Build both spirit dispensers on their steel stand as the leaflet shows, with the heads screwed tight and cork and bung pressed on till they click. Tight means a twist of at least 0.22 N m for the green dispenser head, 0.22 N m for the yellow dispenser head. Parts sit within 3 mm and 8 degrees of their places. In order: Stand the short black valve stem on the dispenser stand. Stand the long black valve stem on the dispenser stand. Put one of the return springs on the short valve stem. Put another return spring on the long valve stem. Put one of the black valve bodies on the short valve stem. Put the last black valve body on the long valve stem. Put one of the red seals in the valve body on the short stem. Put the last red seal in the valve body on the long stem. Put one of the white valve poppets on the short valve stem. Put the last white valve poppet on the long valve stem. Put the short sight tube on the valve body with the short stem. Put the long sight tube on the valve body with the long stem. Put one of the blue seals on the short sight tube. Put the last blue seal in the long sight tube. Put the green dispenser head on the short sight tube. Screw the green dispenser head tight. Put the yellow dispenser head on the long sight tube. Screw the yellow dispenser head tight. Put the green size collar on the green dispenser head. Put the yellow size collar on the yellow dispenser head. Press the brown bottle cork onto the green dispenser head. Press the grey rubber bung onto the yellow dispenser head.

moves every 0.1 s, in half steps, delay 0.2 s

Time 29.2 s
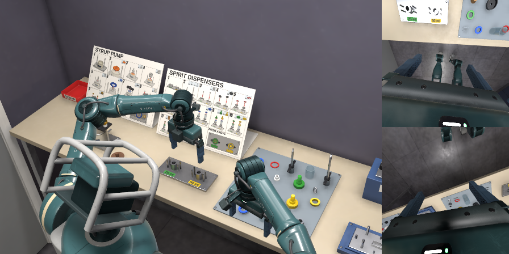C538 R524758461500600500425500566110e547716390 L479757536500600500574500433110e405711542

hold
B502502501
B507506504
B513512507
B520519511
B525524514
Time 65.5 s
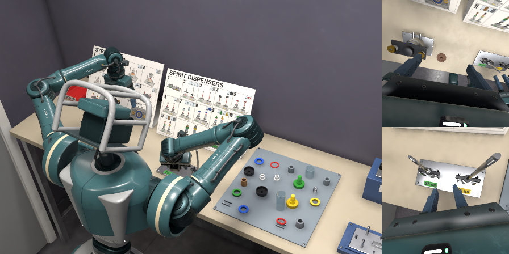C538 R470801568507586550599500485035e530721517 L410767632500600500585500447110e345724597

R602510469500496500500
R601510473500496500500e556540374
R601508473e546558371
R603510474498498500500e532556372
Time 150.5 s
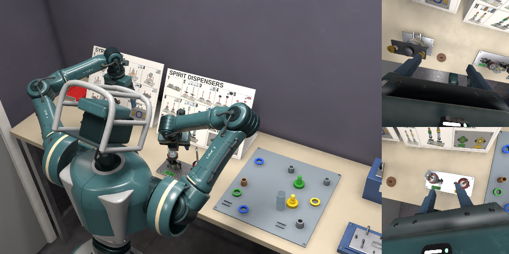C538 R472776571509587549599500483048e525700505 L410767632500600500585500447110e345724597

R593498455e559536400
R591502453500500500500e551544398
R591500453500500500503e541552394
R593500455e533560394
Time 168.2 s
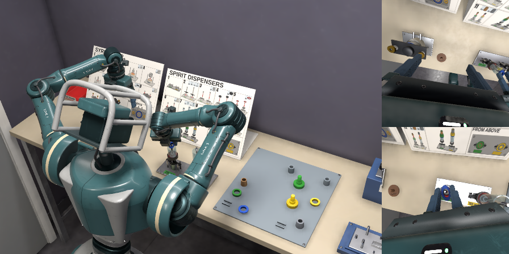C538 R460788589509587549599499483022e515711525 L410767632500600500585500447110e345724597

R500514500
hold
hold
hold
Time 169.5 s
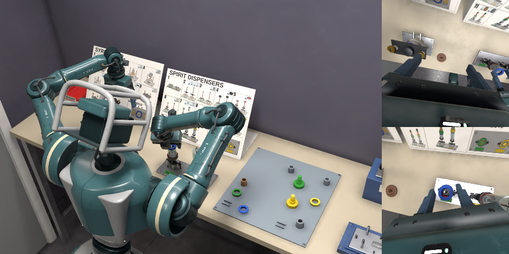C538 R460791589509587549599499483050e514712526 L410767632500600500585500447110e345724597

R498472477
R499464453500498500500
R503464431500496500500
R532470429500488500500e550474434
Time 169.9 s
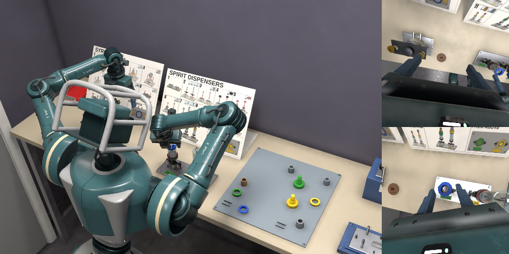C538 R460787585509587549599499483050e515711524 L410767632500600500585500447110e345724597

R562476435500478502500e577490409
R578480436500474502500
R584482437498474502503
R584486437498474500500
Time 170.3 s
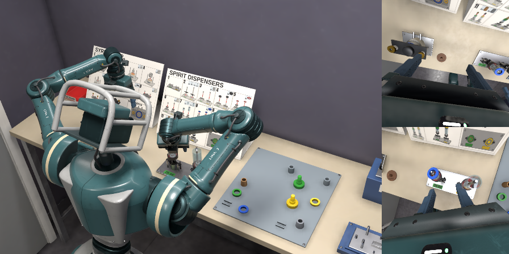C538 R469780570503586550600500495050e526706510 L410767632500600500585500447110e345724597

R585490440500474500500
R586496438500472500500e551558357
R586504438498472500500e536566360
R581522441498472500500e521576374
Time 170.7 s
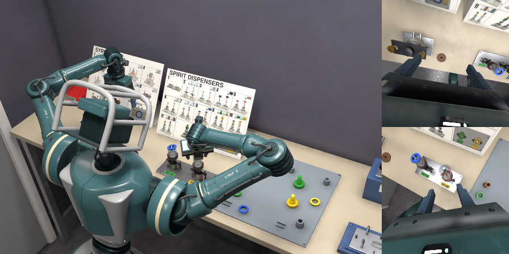C538 R488777557492586550599500515053e544714481 L410767632500600500585500447110e345724597

R577540442498472500500
R569558449500472500500
R562572453500472500500
R558582456498472500500
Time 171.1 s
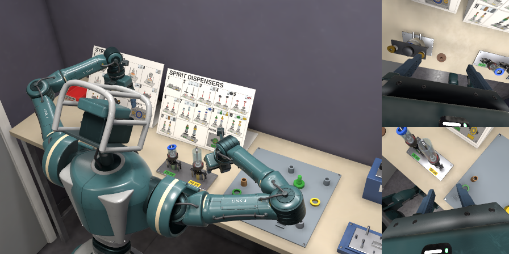C538 R505783543482586547593500536053e549731453 L410767632500600500585500447110e345724597

R555582458498472498500
R553582458500474498500
R551576459500476500500
R539558469500482500500
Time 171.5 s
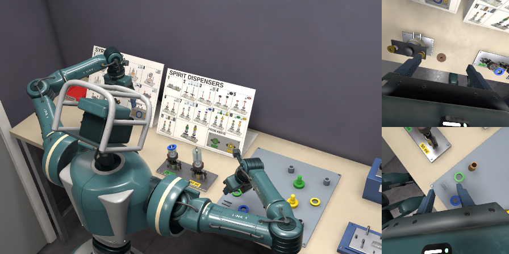C538 R518801534472587542584500555053e546744438 L410767632500600500585500447110e345724597

R524538480500488498500
R512518490
hold
R500500500498498500500
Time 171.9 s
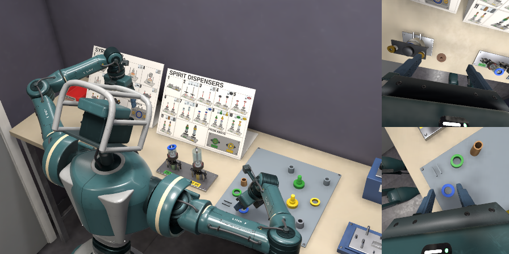C538 R525812528468586539577500564053e544747433 L410767632500600500585500447110e345724597

hold
R500498502500500500500
hold
R502500500
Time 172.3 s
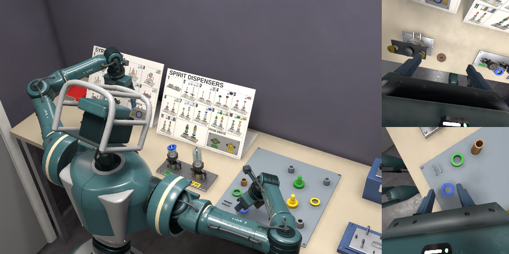C538 R525812528467587538576500565053e544747434 L410767632500600500585500447110e345724597

R500504502
R498510508
R496516509
R496522507
R499524504
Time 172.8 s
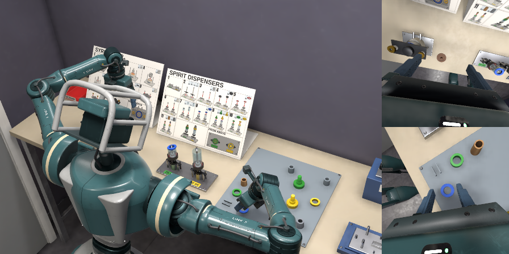C538 R525813529467587538576500565053e544747435 L410767632500600500585500447110e345724597

R500522502
R500514500
R500506500
hold
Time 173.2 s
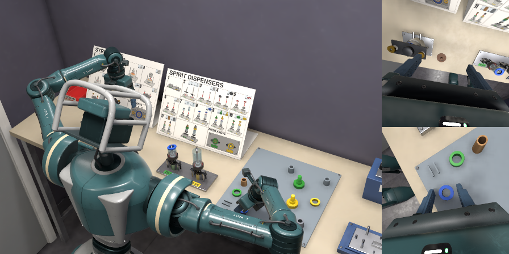C538 R525818530467587538576500565053e546747437 L410767632500600500585500447110e345724597

hold
hold
R500500500500500500467
hold
hold
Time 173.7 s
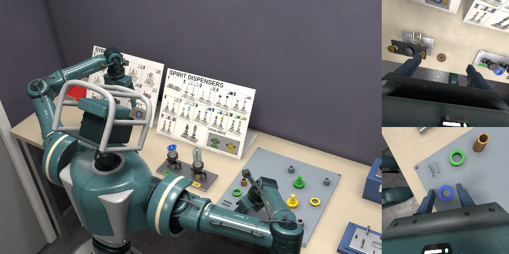C538 R525819530467587538576500565053e546747438 L410767632500600500585500447110e345724597

hold
hold
hold
hold
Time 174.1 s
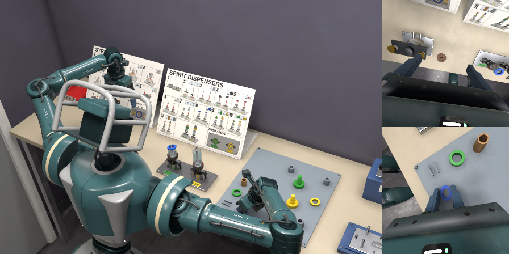C538 R525819530467587538576500565023e546747438 L410767632500600500585500447110e345724597

hold
R500490502500500500496
R500474502
R487458512500508500500
R470448529500518500500
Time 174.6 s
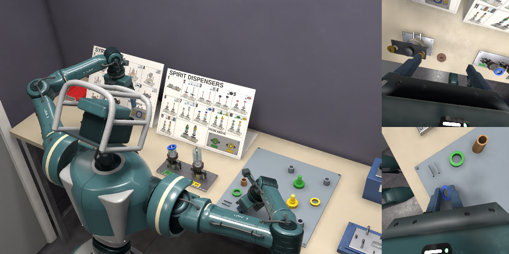C538 R525817530467587538576500565022e546747438 L410767632500600500585500447110e345724597

R455442542500528500500
R445442550500534500500
R440444553500536500500
R438446555502538500500
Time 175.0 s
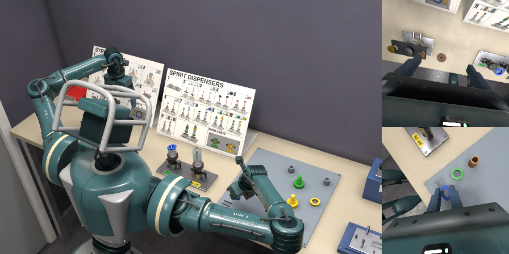C538 R518806537474587543585500552021e546745440 L410767632500600500585500447110e345724597

R438446555502538500500
R440444553500538500500
R440444553500538502500
R440446553500538502500
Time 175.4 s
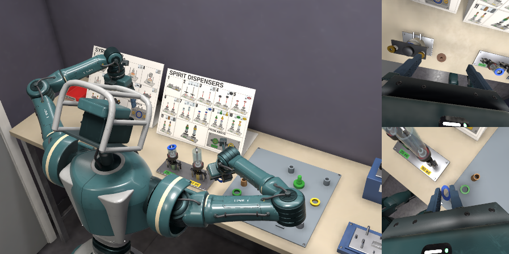C538 R504794549487587548596499527021e550737456 L410767632499600500585500447110e345724597

R442446554500538500500
R443446552502538500500
R450454545502532500500e456442589
R463468531500522500500
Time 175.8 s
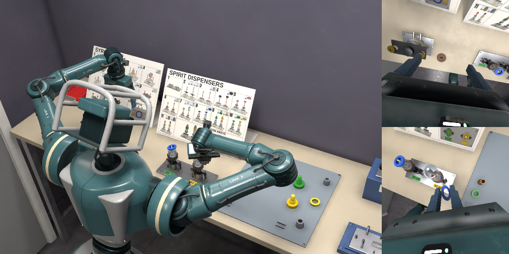C538 R491781560501587550600499498021e548724481 L410767632499600500585500447110e345724597

R480480518500514500500
R493492507
hold
hold
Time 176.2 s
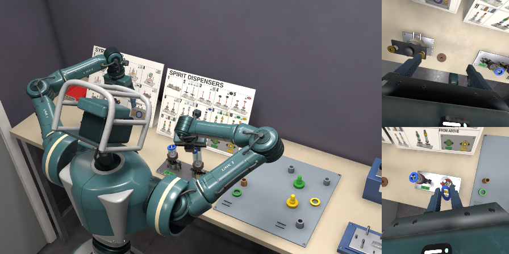C538 R484775566509587549599500483021e540715496 L410767632500600500585500447110e345724597

R504502513
R507504528
R508506532
R507508528
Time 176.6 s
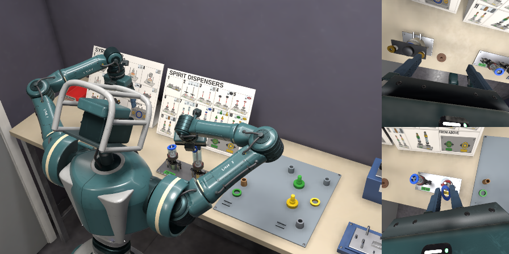C538 R484775568509586549599500483021e540715497 L410767632500600500585500447110e345724597

R505514517
R502518509
R502520502
R500518500
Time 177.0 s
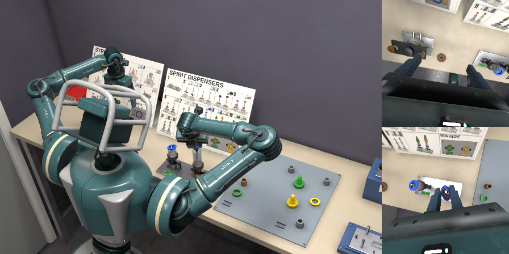C538 R486778574509587549599500483021e539716500 L410767632500600500585500447110e345724597

R500516500
R500514500
hold
hold
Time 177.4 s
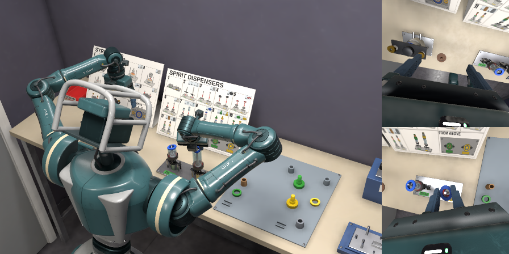C538 R486782574509586550599500483027e539718501 L410767632500600500585500447110e345724597

hold
hold
R500500500500500500517
hold
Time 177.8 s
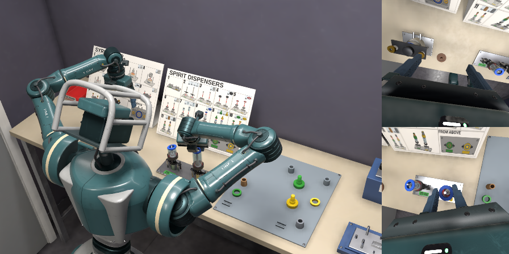C538 R486782574509586550599500483033e539719501 L410767632500600500585500447110e345724597

hold
hold
hold
hold
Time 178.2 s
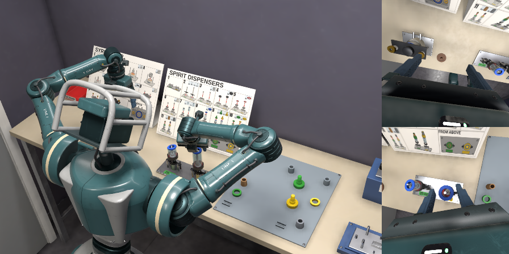C538 R486782574508586550599500483050e539719501 L410767632500600500585500447110e345724597

R499488494
R497474483e499480484
R491468464e501476474
R487470453500502500500e502478472
R484478468500506500500
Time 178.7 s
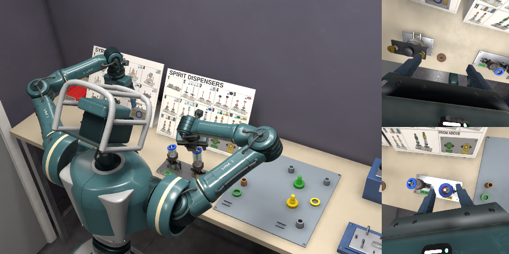C538 R485778571509586550599500483050e539717500 L410767632500600500585500447110e345724597

R479488494500514500500
R465496524500524500500
R457498544500532500503
R453500552500534500500
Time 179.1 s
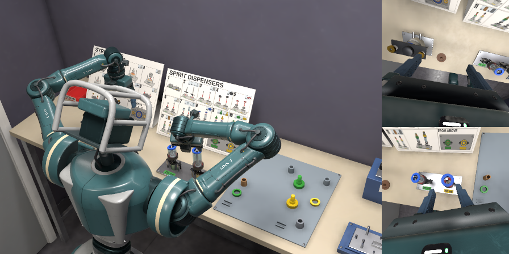C538 R481774566512586549597500476050e538713498 L410766632499600500585500447110e345724597

R453502552500534500500
R455510550500534500500e425492571
R458520547500534500500e424500564
R461532543500534500500e427512561
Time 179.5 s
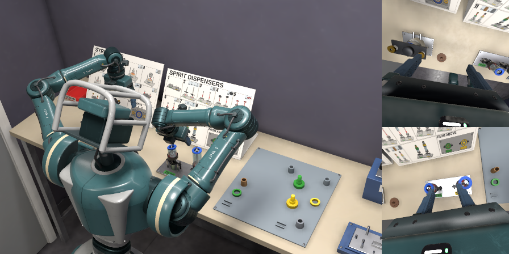C538 R470775577524586544587500451053e523709516 L410767632499600500585500447110e345724597

R464540540500532500500e432522556
R471534531502526500500
R480524520502518500500
R490512510
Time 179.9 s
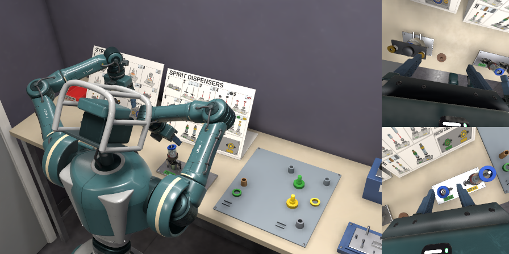C538 R462782587534587536573500431053e507711530 L410767632499600500585500447110e345724597

hold
hold
R500498500500500500500
hold
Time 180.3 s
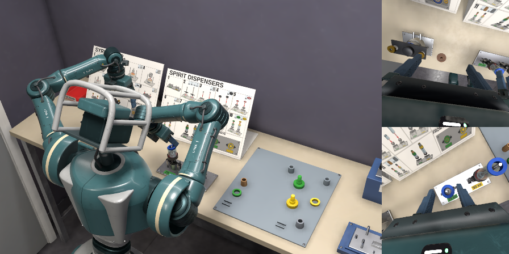C538 R460785588536587534568500427053e502714533 L410767632500600500585500447110e345724597

R500502500
R500512502
R500520502
R500524502
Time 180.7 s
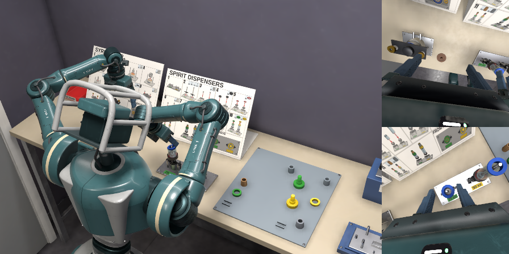C538 R460785589536587534568500427053e502714533 L410767632500600500585500447110e345724597

R498522502
R497514504
R497506505
R497502505
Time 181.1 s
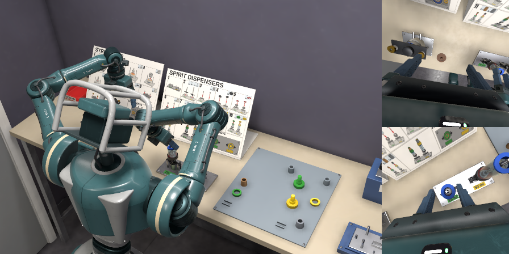C538 R460790589536587534568500427053e502716535 L410767632500600500585500447110e345724597

R497500505
R497500505
R497500504
hold
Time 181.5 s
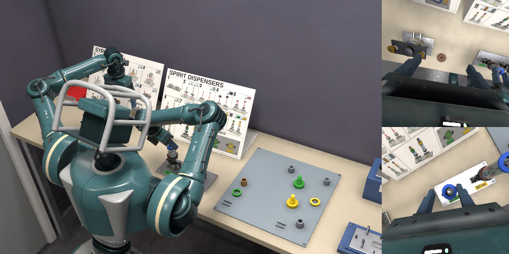C538 R459790590536587534568500427053e501717536 L410767632500600500585500447110e345724597

hold
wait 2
R502498498
R503498495
R504498491
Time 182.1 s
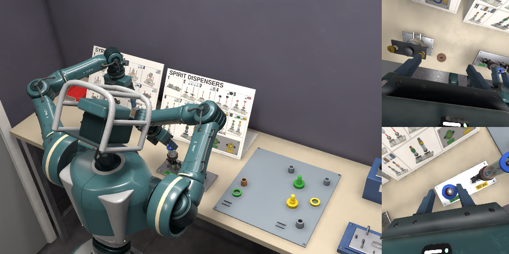C538 R459790591536587534568500427053e500717536 L410767632500600500585500447110e345724597

R504500491
R503500496
hold
hold
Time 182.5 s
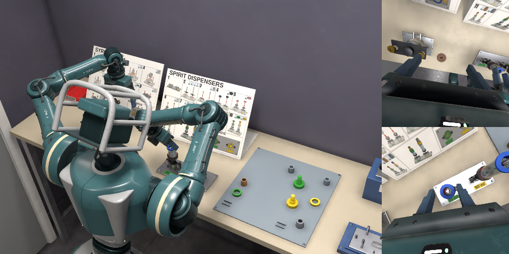C538 R460790589536587534568500427053e501716535 L410767632500600500585500447110e345724597

hold
R496484497
R493468493
R490462488
R494466489498498500500
